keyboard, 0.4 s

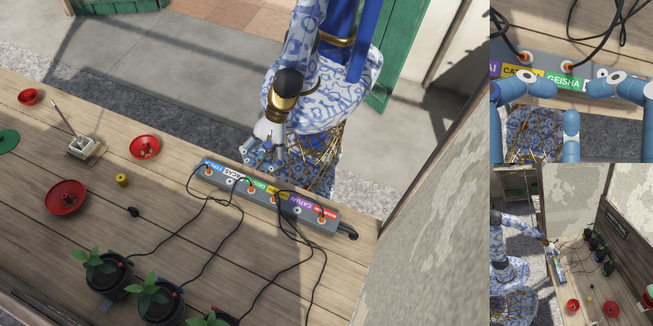R 7 848 563, -30 89 -35, -74 1 67, 32, tips 0 -24 133, 20 12 133, -21 12 133. Base. Camera 1805, -3 83 55, 100 4 0

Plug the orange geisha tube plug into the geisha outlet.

> d15 r59 w8 i3 q2 l7
